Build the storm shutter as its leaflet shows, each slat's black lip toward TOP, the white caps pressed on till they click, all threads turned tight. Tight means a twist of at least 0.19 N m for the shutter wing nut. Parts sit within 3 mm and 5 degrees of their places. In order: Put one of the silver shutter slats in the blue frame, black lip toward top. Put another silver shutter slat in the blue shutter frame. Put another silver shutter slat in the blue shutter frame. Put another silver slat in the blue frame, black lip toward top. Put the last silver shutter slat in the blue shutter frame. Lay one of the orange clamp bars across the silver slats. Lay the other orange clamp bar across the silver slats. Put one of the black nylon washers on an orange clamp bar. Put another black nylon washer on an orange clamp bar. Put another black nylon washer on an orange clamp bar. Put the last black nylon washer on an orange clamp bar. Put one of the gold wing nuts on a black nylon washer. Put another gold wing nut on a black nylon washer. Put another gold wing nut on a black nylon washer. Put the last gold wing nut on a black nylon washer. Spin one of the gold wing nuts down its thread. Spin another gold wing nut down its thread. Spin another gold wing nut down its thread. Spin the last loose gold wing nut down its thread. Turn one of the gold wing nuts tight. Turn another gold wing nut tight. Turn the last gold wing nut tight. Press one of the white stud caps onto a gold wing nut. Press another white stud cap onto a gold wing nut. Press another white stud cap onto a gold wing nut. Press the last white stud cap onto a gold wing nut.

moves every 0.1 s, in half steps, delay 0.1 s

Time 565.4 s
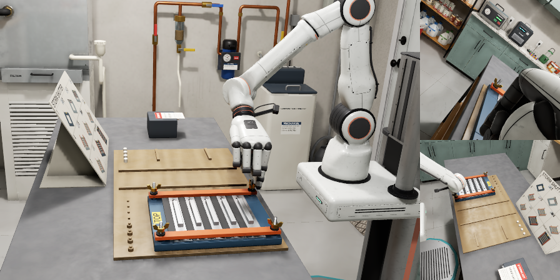C520 R541644562505597477517476404000t530562614i524567677m509562606r486557594l469555585e608524618

R465498503
R468498514
R476498525
R487500535i500499500
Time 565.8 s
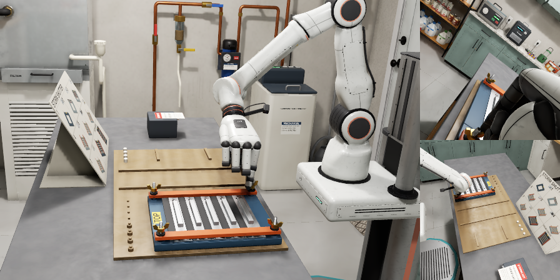C520 R534644563505597476517475405000t530563614i524570678m509562606r486557594l469555585e602525617

R501500535
R514500532i500497499
R527500526i500498499
R534500515i500497499
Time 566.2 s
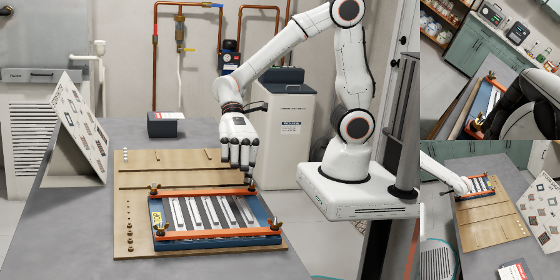C520 R535644571504597475517475405000t530563614i524569677m509562606r486557594l469555585e603525619

R538500501i501497499
R534500489i501497499
R526500475i500498499
R517500468i500498500
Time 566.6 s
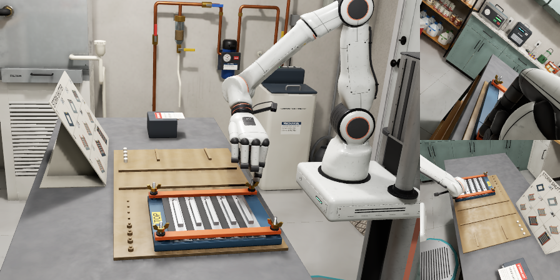C520 R541645570504597476517475405000t530563614i525565676m509562606r486557594l469555585e608524619

R501498466
R488498468i500502501
R475498476i499504501
R467498489i499505502
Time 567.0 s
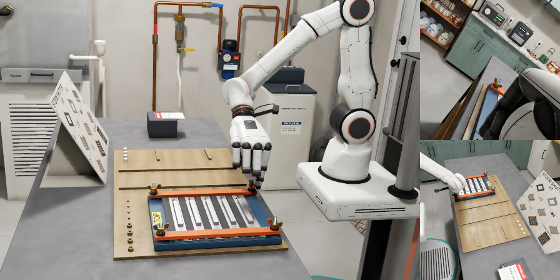C520 R540645562505597477517476404000t530562614i525565676m509562606r486557594l469555585e606525617

R465498503
R468498514i499504501
R476500525
R488500531
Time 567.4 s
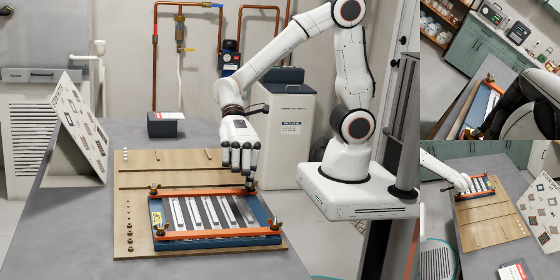C520 R533645564505597476517475405000t530563614i524571678m509562606r486557594l469555585e601526617

R495498523i500496499
hold
Ri500499500
Ri500499500
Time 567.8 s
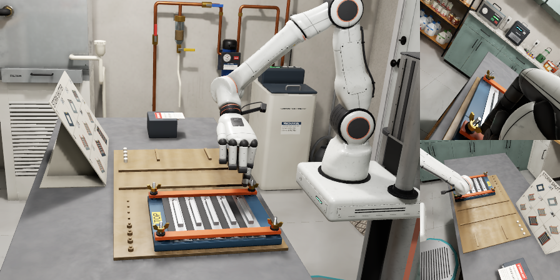C520 R532645567504597476517475405000t530563614i524569677m509562606r486557594l469555585e600526618

R502500502
R508500515
R517500527i500498499
R525500524
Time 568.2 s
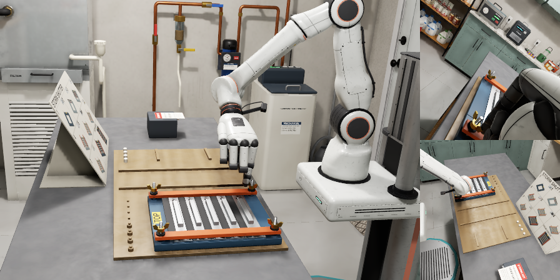C520 R533645569504597476517475405000t530563614i524570677m509562606r486557594l469555585e601526618

R532500515i500499499
R536500501i500501500
R536500489i499503501
R526500475i499505502
